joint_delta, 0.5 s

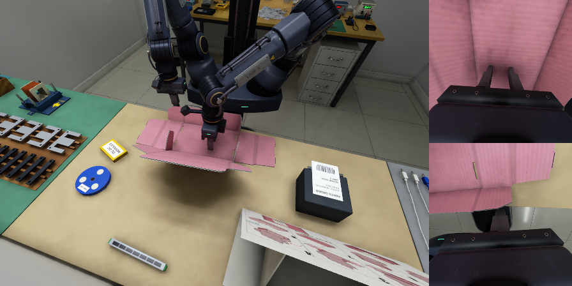R joints 14 6 9 137 -25 35 18, 298 -230 36, 7 11 -99, -7 -99 -12, 0. L joints -20 55 20 86 -39 60 -34, 455 -57 15, 0 0 -100, -100 7 0, 34. Torso joints 430. Base. Camera 906 7 554, -64 -8 -76, -14 99 2

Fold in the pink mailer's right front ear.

R497532511413544539463500 L503512495504496486503501 T499 B500500500
